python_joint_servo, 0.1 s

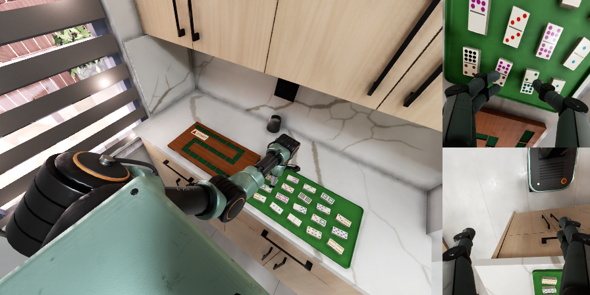R joints -34 7 140 0 -106 -83, 228 -275 118, 0 -10 -100, 5 99 -10, 126, tips 0 -75 146, 12 74 147, -12 74 147. L joints 34 -10 54 -9 -89 26, 586 139 58, 0 0 -100, -94 -34 0, 50, tips 0 34 146, 12 -33 147, -12 -33 147. Torso joints 945. Base. Head 40 50. Camera 112 45 783, 49 42 -76, 64 -77 0
right.servo_j([-0.598, 0.118, 2.450, -0.002, -1.853, -1.452])
right.gripper.move(0.126)
right.move_thumb(0.000, -0.075, 0.146)
right.move_index(0.012, 0.074, 0.147)
right.move_middle(-0.012, 0.074, 0.147)
left.servo_j([0.596, -0.182, 0.941, -0.151, -1.545, 0.459])
left.gripper.move(0.050)
left.move_thumb(0.000, 0.034, 0.146)
left.move_index(0.012, -0.033, 0.147)
left.move_middle(-0.012, -0.033, 0.147)
torso.move(0.945)
base.move(0.000, 0.000, 0.000)
head.move(0.700, 0.868)

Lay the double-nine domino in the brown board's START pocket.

right.servo_j([-0.595, 0.115, 2.448, -0.004, -1.854, -1.454])
left.servo_j([0.600, -0.181, 0.935, -0.151, -1.543, 0.459])
base.move(0.002, 0.025, -0.097)
head.move(0.697, 0.868)
